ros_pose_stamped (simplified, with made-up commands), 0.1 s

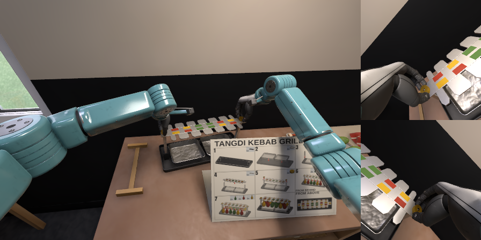R 663 -347 179, -1 -1 -100, 99 14 -1, 15, tips 15 32 124, 24 62 125, 7 62 125. L 607 14 180, 0 0 -100, -98 -19 0, 16, tips 15 -31 124, 24 -63 125, 6 -62 124. Base. Head -6 36. Camera 153 -9 563, 80 -8 -59, -10 -99 0
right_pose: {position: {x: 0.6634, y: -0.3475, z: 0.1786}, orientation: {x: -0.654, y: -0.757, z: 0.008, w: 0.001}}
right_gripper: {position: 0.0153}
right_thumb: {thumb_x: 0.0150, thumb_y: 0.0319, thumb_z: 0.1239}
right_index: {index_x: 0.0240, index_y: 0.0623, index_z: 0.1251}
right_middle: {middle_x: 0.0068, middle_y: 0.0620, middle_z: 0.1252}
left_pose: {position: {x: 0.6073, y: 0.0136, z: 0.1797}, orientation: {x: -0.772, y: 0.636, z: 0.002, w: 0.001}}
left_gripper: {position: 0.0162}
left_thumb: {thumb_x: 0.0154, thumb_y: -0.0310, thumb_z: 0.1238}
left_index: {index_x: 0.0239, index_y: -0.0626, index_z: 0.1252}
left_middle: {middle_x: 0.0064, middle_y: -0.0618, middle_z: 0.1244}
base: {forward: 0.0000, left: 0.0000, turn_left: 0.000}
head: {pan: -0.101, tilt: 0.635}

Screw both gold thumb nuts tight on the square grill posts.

right_pose: {position: {x: 0.6635, y: -0.3466, z: 0.1787}, orientation: {x: -0.820, y: -0.572, z: 0.007, w: 0.003}}
right_gripper: {position: 0.0006}
right_thumb: {thumb_x: 0.0175, thumb_y: 0.0559, thumb_z: 0.1146}
right_index: {index_x: 0.0218, index_y: 0.0507, index_z: 0.1212}
right_middle: {middle_x: 0.0060, middle_y: 0.0498, middle_z: 0.1200}
left_pose: {position: {x: 0.6072, y: 0.0134, z: 0.1797}, orientation: {x: -0.592, y: 0.806, z: 0.000, w: -0.002}}
left_gripper: {position: 0.0011}
left_thumb: {thumb_x: 0.0174, thumb_y: -0.0530, thumb_z: 0.1158}
left_index: {index_x: 0.0219, index_y: -0.0486, index_z: 0.1202}
left_middle: {middle_x: 0.0054, middle_y: -0.0528, middle_z: 0.1204}
